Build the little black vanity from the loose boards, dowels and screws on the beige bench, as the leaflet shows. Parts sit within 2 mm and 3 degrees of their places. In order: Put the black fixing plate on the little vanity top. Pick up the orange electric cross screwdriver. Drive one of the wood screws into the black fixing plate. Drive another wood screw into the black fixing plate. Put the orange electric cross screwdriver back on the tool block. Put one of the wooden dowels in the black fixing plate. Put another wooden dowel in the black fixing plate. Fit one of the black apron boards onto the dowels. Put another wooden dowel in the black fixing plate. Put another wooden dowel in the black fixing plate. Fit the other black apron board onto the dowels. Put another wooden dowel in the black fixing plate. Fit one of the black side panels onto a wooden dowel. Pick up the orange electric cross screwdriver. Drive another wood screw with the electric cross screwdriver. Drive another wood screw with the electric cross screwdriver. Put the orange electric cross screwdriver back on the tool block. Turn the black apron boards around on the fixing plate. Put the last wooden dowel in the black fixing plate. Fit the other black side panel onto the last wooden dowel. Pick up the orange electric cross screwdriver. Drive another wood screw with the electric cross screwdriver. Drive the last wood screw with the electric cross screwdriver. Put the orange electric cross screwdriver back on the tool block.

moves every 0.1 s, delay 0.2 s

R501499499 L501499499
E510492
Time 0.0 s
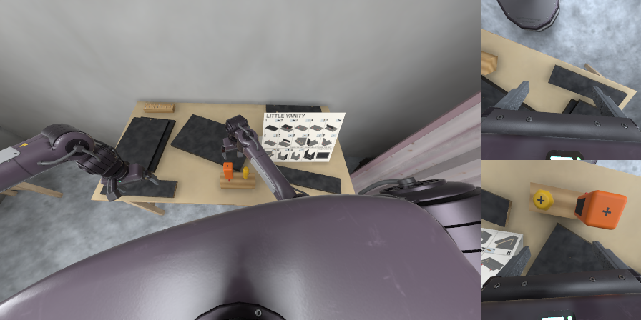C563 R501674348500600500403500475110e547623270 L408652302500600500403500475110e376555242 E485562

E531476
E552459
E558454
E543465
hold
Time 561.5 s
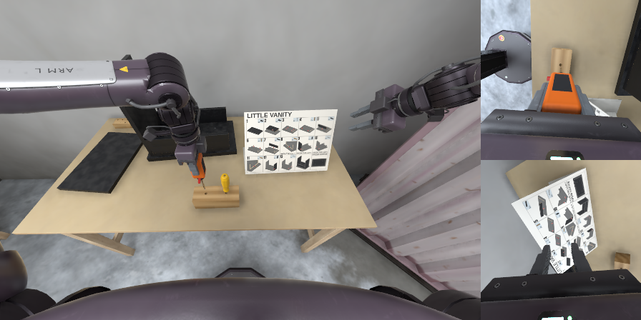C551 R596584359473580554478550416036e632547251 L468609331500600500498500600042e407524292 E500550

L498508499e503496500
L498510498500500499500e502499501
L498511498e501503502
L497511498e501505503
L498510498e502505504
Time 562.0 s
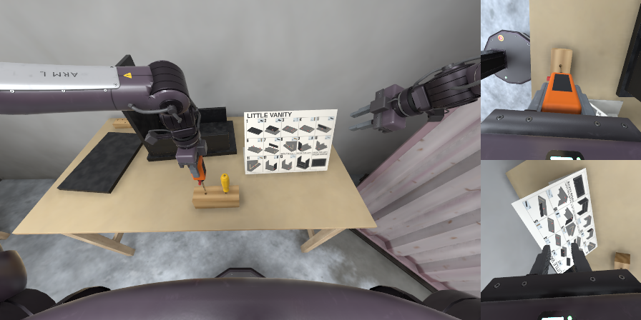C551 R596584359473580554478550416036e632547251 L468613331500600500498500600042e407523292 E500550

L499509498
L500512499
L499516499
L499519499
L499521499
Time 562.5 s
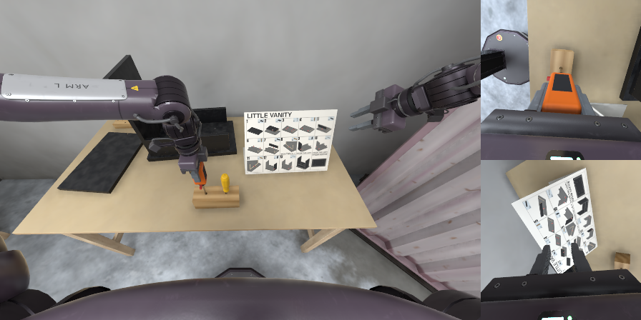C551 R596584359473580554478550416036e632547251 L468620331500600500498500600042e408526293 E500550

L499519499
L499515499500500500528
L499510498
L499504498
L499501498
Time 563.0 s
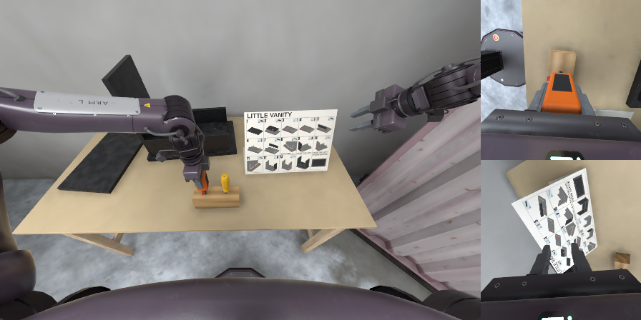C551 R596584359473580554478550416036e632547251 L468631331501600500498500600042e408532296 E500550

hold
hold
hold
hold
hold
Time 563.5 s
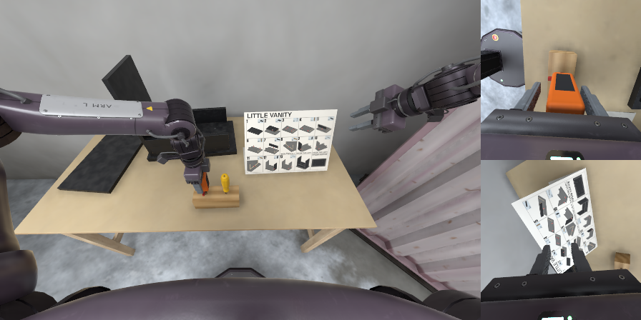C551 R596584359473580554478550416036e632547251 L468632331500600500498500600070e408533297 E500550

hold
L499493499
L499484499
L499473499
L500464499
L503461499500500499500e504477491
L508463498500502499466e508475492
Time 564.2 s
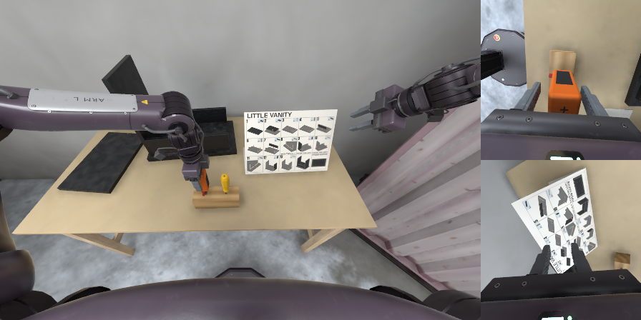C551 R596584359473580554478550416036e632547251 L468625331500600500498500600070e407530295 E500550

L520472497499504497500e512484499
L533483496499506495500e517493507
L544492496499508494500e522499513
L551498496498509493500e526503516
L550504495498509493500e527506516
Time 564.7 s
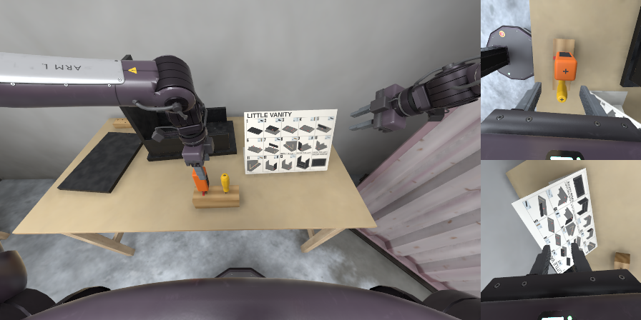C551 R596584359473579554478550416036e632547251 L477609330505600499503501600060e412520293 E500550

L544509495499508493500e524509515
L531518496500506495500
L517527497500504497500
L507526498
L501519499
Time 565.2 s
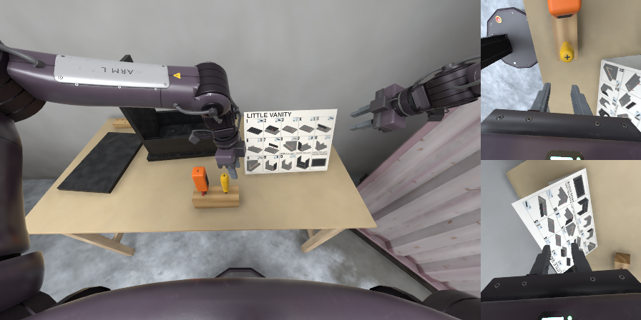C551 R596584359473579554478550416036e632547251 L501613328515599495519502598036e424524301 E500550

L499510499
hold
hold
L499499499500500499500
hold
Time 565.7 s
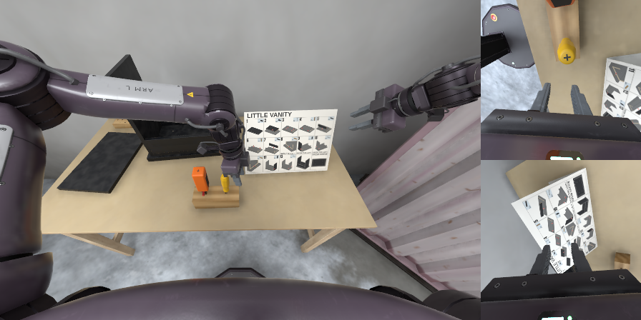C551 R596584359473580554478550416036e632547251 L504622328516598494520502598036e426529303 E500550

hold
R499494499e499494502 L499495498e503494500
R499486498e499487502 L499487498e503486500
R499478498e499482503 L499479499e502481501
R499475498e499478504 L498474499e501479501
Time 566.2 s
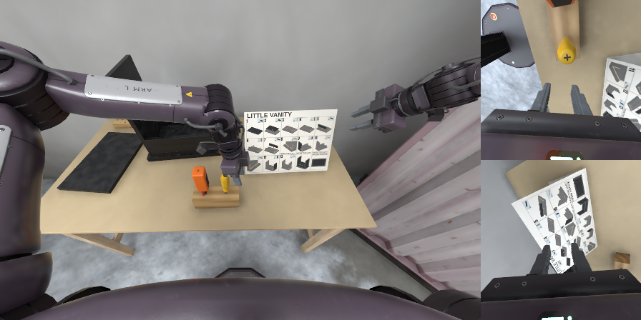C551 R596584359473580554478550416036e632547251 L504621328517598494520502598036e426528303 E500550

R499474499e499476504 L498474499e502478500
R498477499e499478503 L499479499e503480501
R498480499e499479503 L499481499e503481501
R499483499e500481502 L499483499e503483502
R499489499e500485501 L499490498e503488502
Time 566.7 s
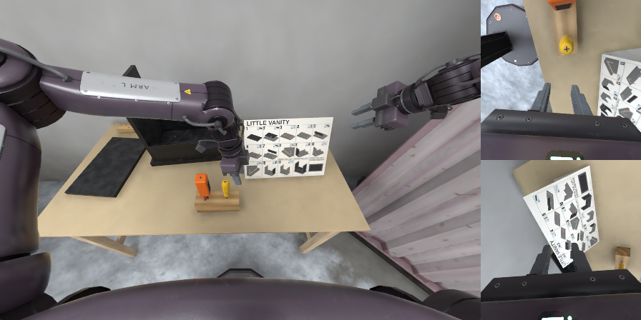C551 R596582359473579554478550416036e632547251 L503620328517598494520502598036e426528303 E500550

Le503496502
hold
hold
hold
L499498499
